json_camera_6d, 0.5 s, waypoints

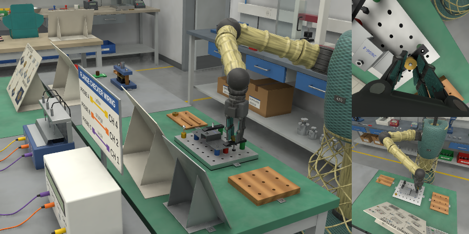R 233 73 1637, -1 93 36, 85 19 -49, 25. Camera 753, 1 -93 -37
{"arm": {"position": [0.233, 0.073, 1.637], "rotation": [0.527, -0.304, 0.794, 0.850, 0.194, -0.490], "gripper": 0.025}}

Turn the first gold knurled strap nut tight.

{"arm": {"position": [0.234, 0.073, 1.637], "rotation": [0.811, -0.205, 0.548, 0.585, 0.295, -0.756], "gripper": 0.000}}
